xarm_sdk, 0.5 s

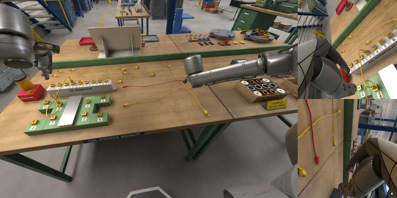R 711 -419 142, 14 -82 -56, 99 17 0, 16, tips 15 28 134, 17 73 136, 7 47 81, -11 43 71. L 625 351 252, -5 31 -95, -99 -17 0, 16, tips 15 -28 134, 17 -73 135, 7 -47 80, -11 -43 71. Base. Head -9 46. Camera 135 -12 540, 69 -11 -72, -15 -99 0
right.set_servo_cartesian([710.7, -419.0, 141.6, 179.6, 55.8, 99.4])
right.set_gripper_position(130)
right.move_thumb(14.9, 28.0, 133.8)
right.move_index(16.7, 73.1, 135.5)
right.move_middle(6.9, 47.2, 80.6)
right.move_ring(-10.7, 43.2, 71.2)
left.set_servo_cartesian([625.0, 351.5, 252.0, 180.0, 18.1, -80.1])
left.set_gripper_position(127)
left.move_thumb(14.9, -28.3, 134.0)
left.move_index(16.5, -73.1, 135.3)
left.move_middle(7.0, -47.0, 80.4)
left.move_ring(-10.6, -43.4, 71.1)
base.move(0.0, 0.0, 0.0)
head.move(-8.7, 45.9)

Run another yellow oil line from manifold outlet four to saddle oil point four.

right.set_servo_cartesian([720.3, -441.4, 79.1, 180.1, 59.2, 101.7])
right.set_gripper_position(131)
right.move_thumb(15.2, 28.0, 133.8)
right.move_index(16.5, 73.3, 135.5)
right.move_middle(6.8, 46.8, 80.3)
right.move_ring(-10.7, 43.2, 71.3)
left.set_servo_cartesian([625.6, 350.9, 251.8, 180.0, 18.1, -80.1])
left.set_gripper_position(126)
left.move_thumb(15.3, -28.4, 134.0)
left.move_index(16.4, -73.3, 135.3)
left.move_middle(6.2, -47.0, 80.6)
left.move_ring(-10.6, -43.3, 71.1)
base.move(-0.1, -0.2, 0.0)
